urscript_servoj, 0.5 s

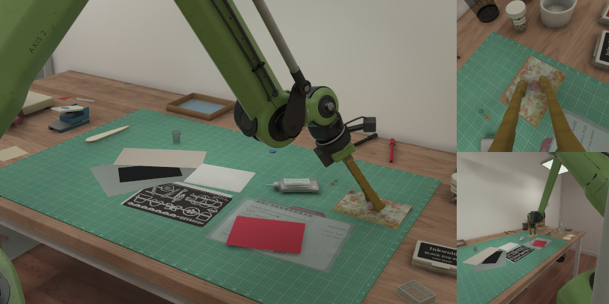R joints -6 41 146 -17 58 -150, 864 25 28, 54 -19 -82, -32 -95 0, 30. Torso joints 173. Camera 121 -752 593, 42 81 -41, 89 -46 0
servoj([-0.1056, 0.7089, 2.5436, -0.2898, 1.0137, -2.6265])
rq_move(176)
set_torso([0.173])

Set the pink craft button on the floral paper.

servoj([-0.1047, 0.6182, 2.4465, -0.2894, 1.0130, -2.6274])
